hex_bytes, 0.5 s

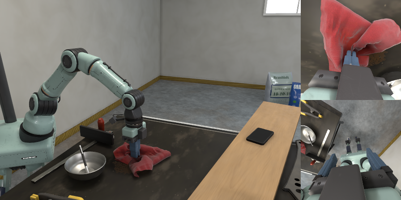R -578 198 734, 0 100 0, -97 0 -26, 94. L -62 522 869, 1 100 0, -50 0 -87, 3. Camera 538, 0 33 95, 100 1 0

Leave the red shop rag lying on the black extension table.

8018008008008008000008813C87FA8057FE5E7F26
